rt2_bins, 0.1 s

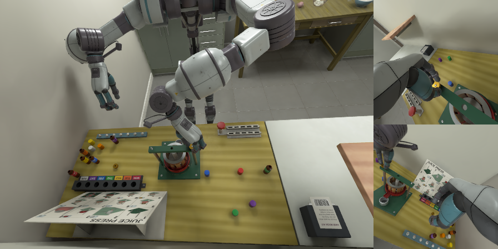R 538 -352 368, 3 1 -100, 100 0 3, 41, tips 21 27 153, 34 89 154, 9 88 155. L 712 -16 237, -1 0 -100, -54 -84 0, 18, tips 22 -39 153, 33 -76 154, 9 -78 154. Base. Camera 1045 54 899, -55 -12 -82, -2 99 -13

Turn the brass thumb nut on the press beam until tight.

0 128 128 128 128 128 128 168 128 128 128 128 128 128 128 128 128 128 128 128 128 128 89 253 128 128 128 128 128 128 128 128 128 128 128 128
